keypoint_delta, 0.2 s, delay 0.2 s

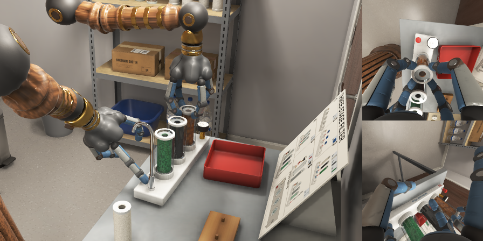R -136 640 1055, 45 72 54, 75 -63 21, 56, tips 0 -38 179, 146 0 157, 0 38 179, -146 0 158. L 45 547 1125, 0 100 0, 86 0 52, 48, tips 0 34 177, 35 1 178, 2 -33 177, -32 -1 177. Camera 1564, 2 46 89, 100 -4 0

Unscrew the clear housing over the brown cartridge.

R501504497493499507502495504t500500500i501500500m500501500r500494500 L500499500452501517547500483t500467479i451498467m498546468r544502469
